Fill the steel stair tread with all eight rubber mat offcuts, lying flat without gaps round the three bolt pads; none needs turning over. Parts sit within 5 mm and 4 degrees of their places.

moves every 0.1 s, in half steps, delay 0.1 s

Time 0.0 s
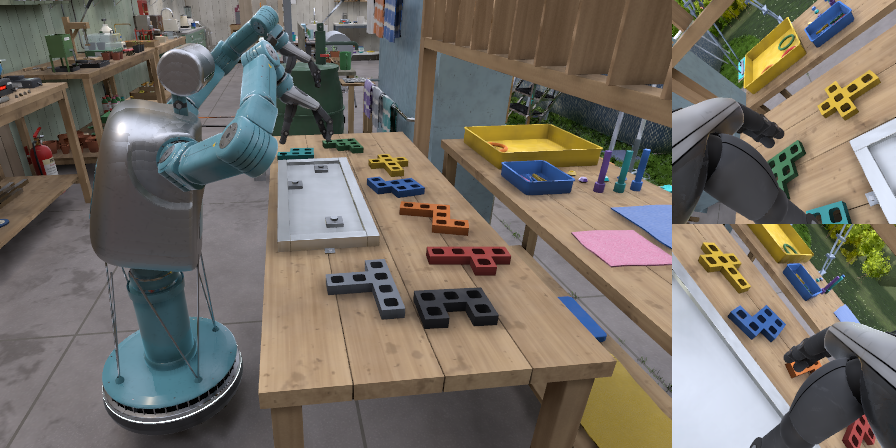C527 R478583538500600500593500537096t515488623i521606624m504606625e456568463 L468567638500600500407500463096t515512623i521394624m504394625e397550674

hold
Rm500498500
Ri498500500m500481499
Ri496500500m500456485
Ri495500500m501445462
Rm502460456
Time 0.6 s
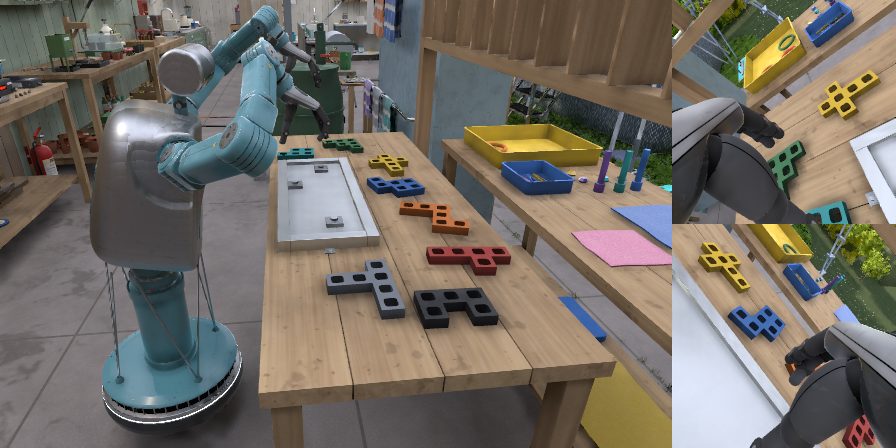C527 R478583538500600500593500537086t515488623i518605624m504572617e456568463 L468567638500600500407500463096t515512623i521394624m504394625e397550674

Ri498500500
hold
Rm501499494
Ri500499500m500500495
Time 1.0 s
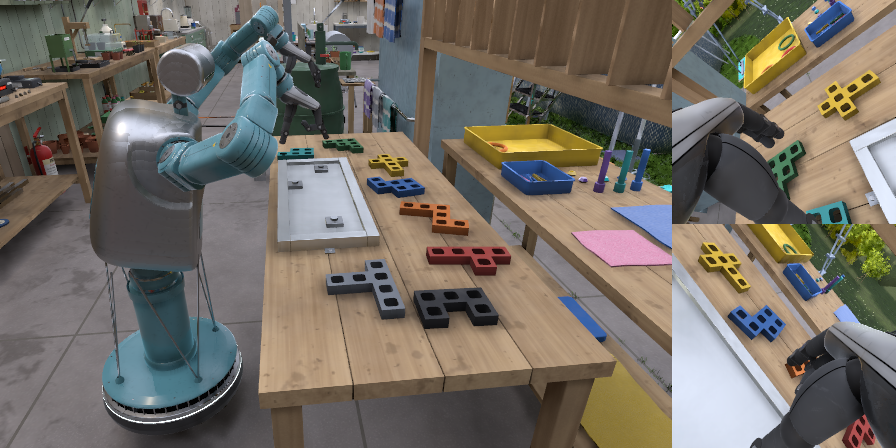C527 R478583538500600500593500537071t515488623i516605624m506543579e456568463 L468567638500600500407500463096t515512623i521394624m504394625e397550674

R504502503t500506501i500494501 L497504506
R513502506t500511501i500489501 L490508519
R528506515t500512501 L481518541500498500500
R545510525t500506500i500493500 L468528563500496500500
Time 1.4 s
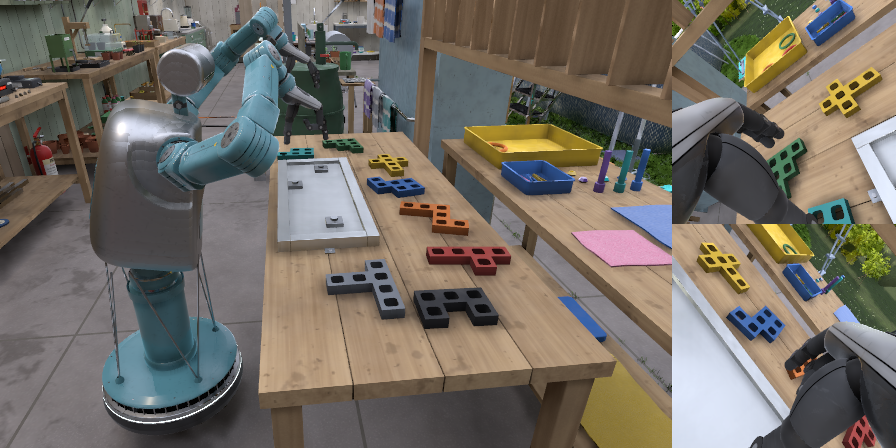C527 R480584539500600500593500537059t515496624i516596625m506544574e456568464 L467568641500600500407500463096t515512623i521394624m504394625e396551676

R556512531t500505500 L457534578500494500500
R561512533t500508501i500491501m500500499 L450538583500494500500
R563514532t500502500i500499500m501500500 L446538581500494500500e430540549
R565516532e522496531 L442538580500494502500e425542544
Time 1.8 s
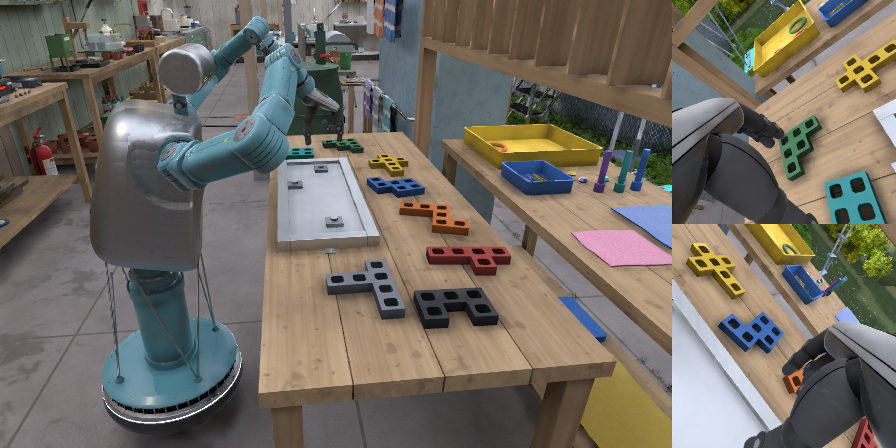C527 R492586546499600500593501537046t515505625i516588626m506544574e461568469 L458576657501600500409501459096t515512623i521394624m504394625e385559687

R563516534500502498500 L437538578500494502500e426548540
R561516535 L435538577500494502500e422550534
R563518534 L433540573500494502500
R563516534m499500500 L430538569500494500500
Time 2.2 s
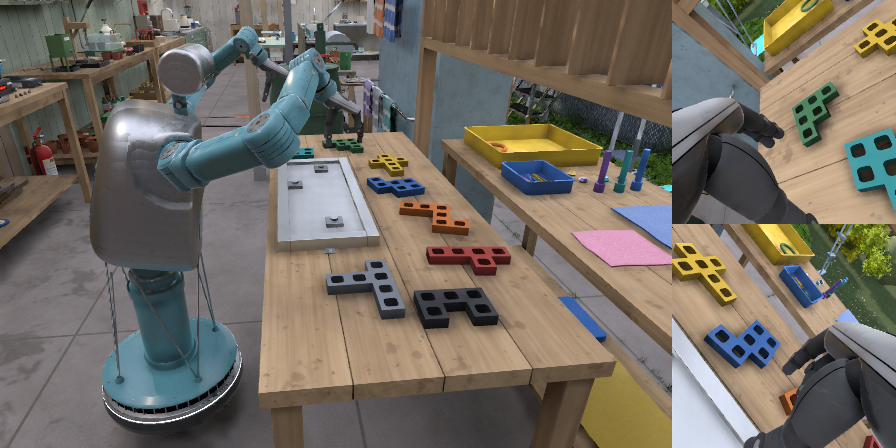C527 R506590553500600499593500536049t515503624i516591625m507544574e466567477 L444584674500600500411500455096t515512623i521394624m504394625e369569696

R563518534 L426536566500494500500
R561518535 L424536566
R561518535502502500500 L421536562500496502500
R561520535 L419536561500494502500
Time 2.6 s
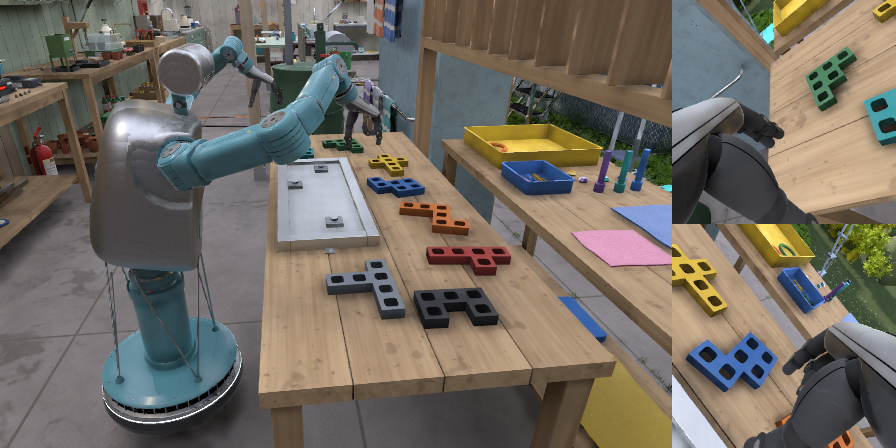C527 R519593560500600500593501536049t515503624i516591625m506544574e471569486 L428592688501600500412500452096t515512623i521394624m504394625e351581699

R561532535e518508544 L420534554500494502500
R559550535e518512544 L424532550500494500500
R557566535500502498500 L437526540
R555582535 L457518526500498502500
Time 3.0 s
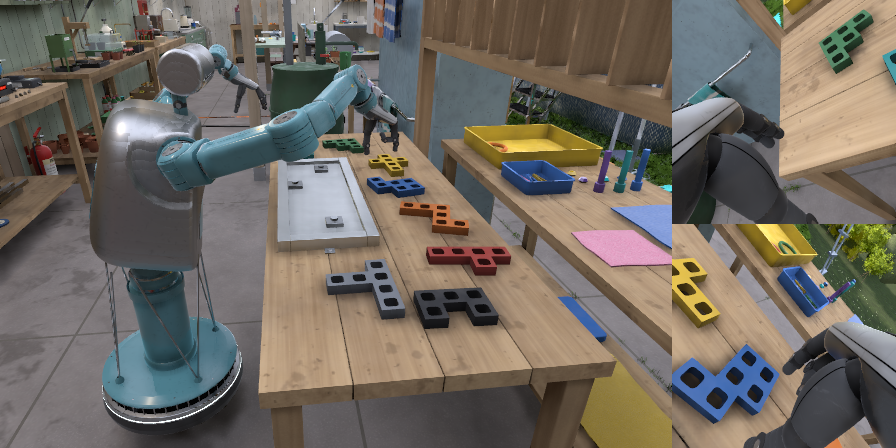C527 R532602568499600500594501535049t515503624i516591625m506544574e475571495 L411599700501600500415500448096t515512623i521394624m504394625e334593696

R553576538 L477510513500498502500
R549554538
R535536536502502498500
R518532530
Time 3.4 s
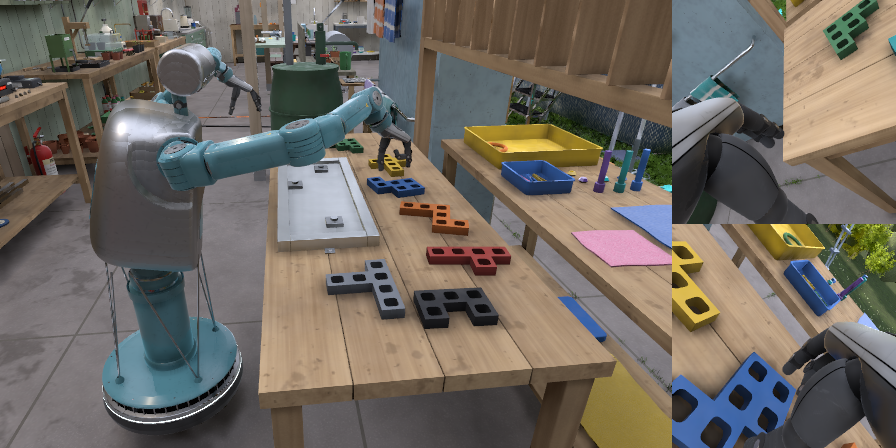C527 R543616576499600500594501535049t515503624i516591625m506544574e479578506 L407601702500600500415500447096t515512623i521394624m504394625e329597693

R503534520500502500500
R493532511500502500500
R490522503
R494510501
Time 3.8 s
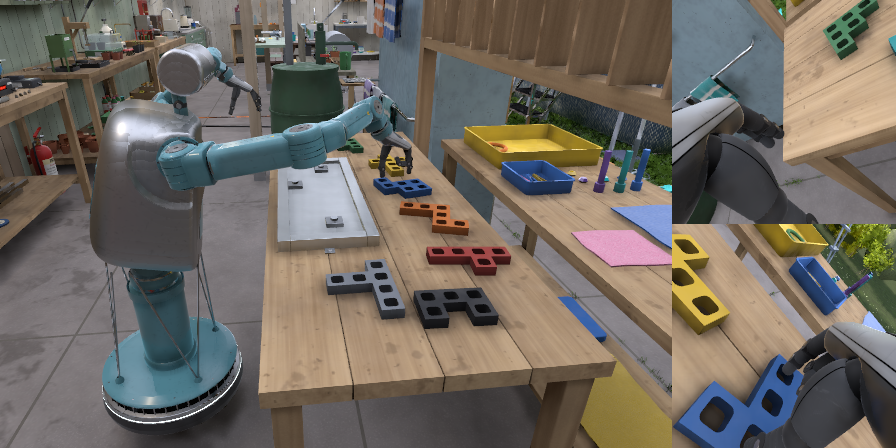C527 R543623580500600500594500533049t515503624i516591625m506544574e480581510 L407601702500600500415500447096t515512623i521394624m504394625e329597693

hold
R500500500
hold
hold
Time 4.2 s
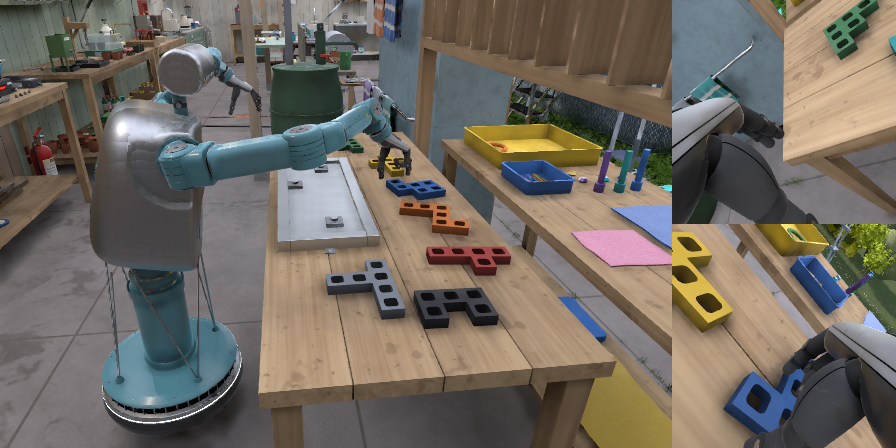C527 R543623580500600500594500533049t515503624i516591625m506544574e480582510 L407601702500600500415500447096t515512623i521394624m504394625e329597694

hold
R523502491
R548506484
R560508480500498500500
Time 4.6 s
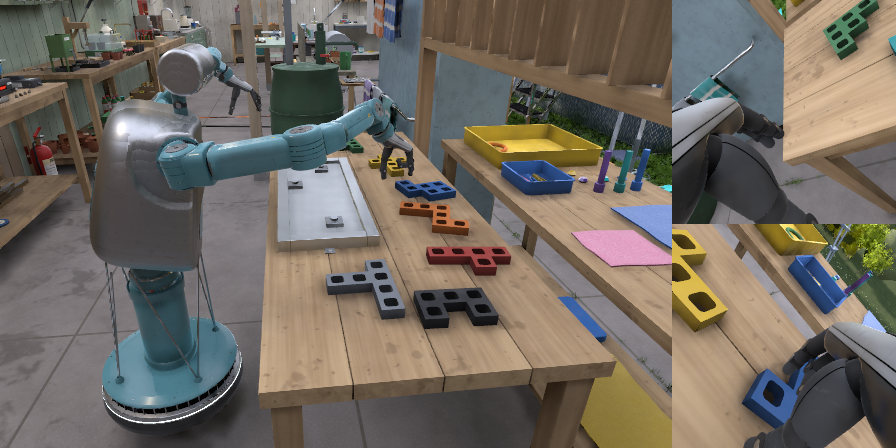C527 R546623578500600500594500533049t515503624i516591625m506544574e480582511 L407601702500600500415500447096t515512623i521394624m504394625e329597694

R558508481
R558506481500498498500
R554508481
R535512488
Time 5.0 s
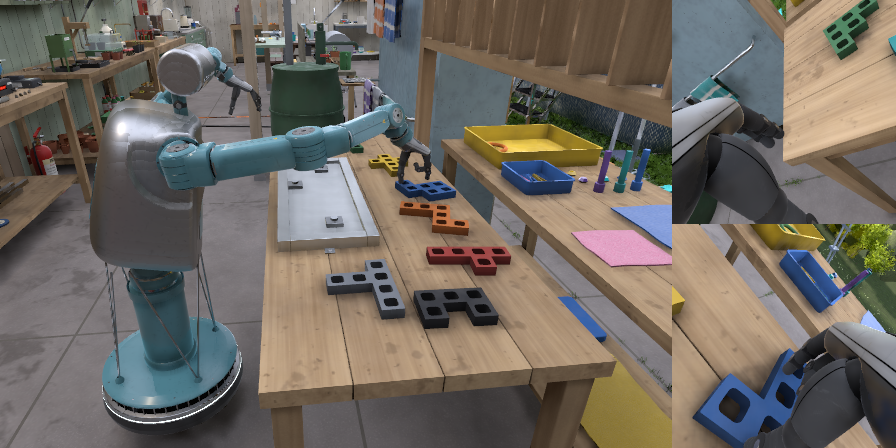C527 R558625574500600500594500535049t515503624i516591625m506544574e480585518 L407601702500600500415500447096t515512623i521394624m504394625e329597694

R513516494500500500500
R502524500
R500528500
R500532500
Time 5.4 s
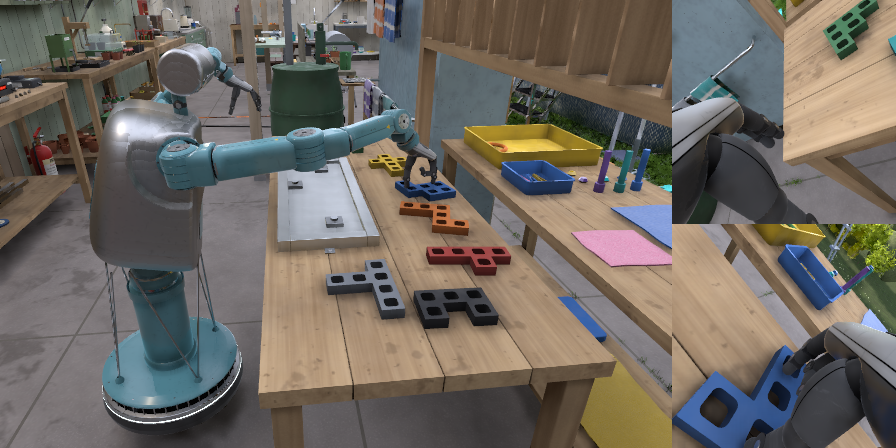C527 R561628573499600500594500535050t515502624i516591625m506544574e480587523 L407601702500600500415500447096t515512623i521394624m504394625e329597694

R502536500i499500500
R502536500
Rt501502501
Ri500499501
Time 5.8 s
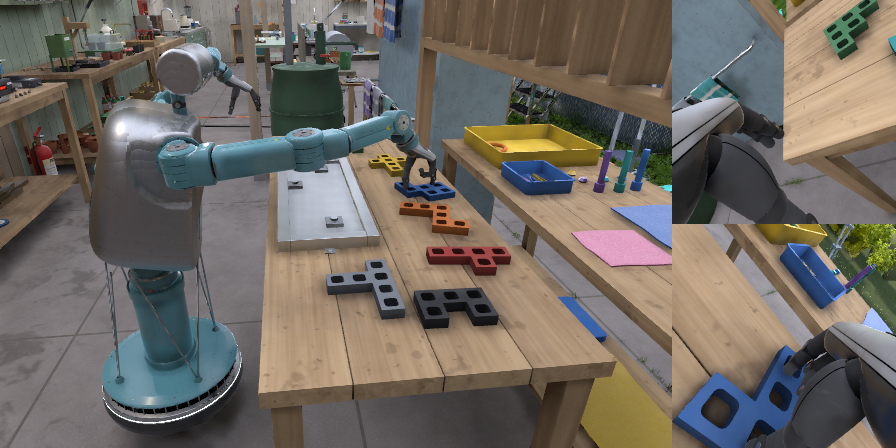C527 R561629573498600500594501535050t514502624i515591625m506544574e480587523 L406601702500600500415500447096t515512623i521394624m504394625e329597693

hold
R504532499e502506484
R506518499
R506500497t502504500i501498500
R504482498499500496500t501509500i501493500m500500498
